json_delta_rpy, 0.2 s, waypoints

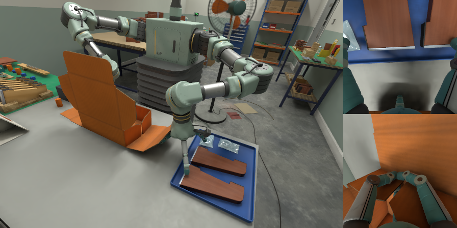R 517 -121 12, 55 5 -83, -74 50 -46, 3, tips 0 -13 146, 5 -4 143, -10 -3 145. L 490 333 14, 0 18 -98, 86 50 9, 142, tips 0 105 130, 92 -53 132, -97 -56 128. Base. Camera 917 475 476, -75 -37 -55, -49 87 8

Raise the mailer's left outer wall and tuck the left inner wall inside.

{"right": {"position": {"x": 0.5, "y": -3.2, "z": -20.2}, "rotation": {"roll": -0.5, "pitch": -0.5, "yaw": -0.3}, "grip": 0.00, "thumb": {"thumb_x": 0.0, "thumb_y": 13.5, "thumb_z": -6.1}, "index": {"index_x": -13.5, "index_y": -0.9, "index_z": -6.2}, "middle": {"middle_x": 20.6, "middle_y": -3.9, "middle_z": -9.8}}, "left": {"position": {"x": 0.7, "y": -11.7, "z": 0.4}, "rotation": {"roll": -1.6, "pitch": 0.2, "yaw": 0.0}, "index": {"index_x": 0.7, "index_y": 0.1, "index_z": 0.0}, "middle": {"middle_x": -4.0, "middle_y": -3.0, "middle_z": -11.0}}}
